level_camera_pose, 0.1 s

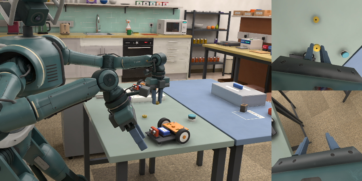R 26 361 758, 51 86 4, 7 0 -100, 58. L 115 423 1338, 1 100 0, 89 -1 46, 22. Base. Camera 535, 1 27 96, 100 -3 0
R506590440551586504507500400058 L529606585501600500589499546022 B500500500

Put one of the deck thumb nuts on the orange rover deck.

R507590440 L529606584500600500589500546018 B510504464
